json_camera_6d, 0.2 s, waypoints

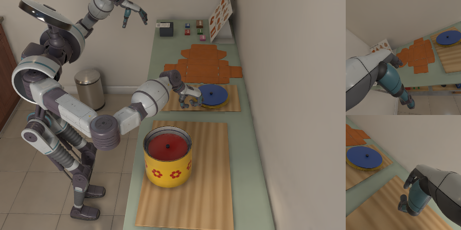R 99 -41 1820, 2 75 66, 98 -15 14, 11, tips 24 36 133, 26 80 135, 9 54 93. L -248 -595 2204, 2 75 66, -95 23 -23, 119, tips 21 14 152, 30 -130 154, 6 -130 154. Base. Camera 1373, -2 -75 -66
{"right": {"position": [0.099, -0.041, 1.820], "rotation": [-0.204, -0.644, 0.738, 0.979, -0.146, 0.143], "gripper": 0.011, "thumb": [0.024, 0.036, 0.133], "index": [0.026, 0.080, 0.135], "middle": [0.009, 0.054, 0.093]}, "left": {"position": [-0.248, -0.595, 2.204], "rotation": [0.326, 0.624, -0.710, -0.945, 0.231, -0.231], "gripper": 0.119, "thumb": [0.021, 0.014, 0.152], "index": [0.030, -0.130, 0.154], "middle": [0.006, -0.130, 0.154]}, "base": [0.000, 0.000, 0.000]}

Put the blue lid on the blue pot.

{"right": {"position": [0.123, -0.064, 1.868], "rotation": [-0.210, -0.645, 0.734, 0.977, -0.158, 0.141], "gripper": 0.012, "thumb": [0.024, 0.036, 0.133], "index": [0.026, 0.080, 0.135], "middle": [0.009, 0.054, 0.093]}, "left": {"position": [-0.248, -0.595, 2.204], "rotation": [0.316, 0.623, -0.716, -0.948, 0.228, -0.221], "gripper": 0.119, "thumb": [0.021, 0.014, 0.152], "index": [0.030, -0.130, 0.154], "middle": [0.006, -0.130, 0.154]}, "base": [0.000, 0.000, 0.000]}
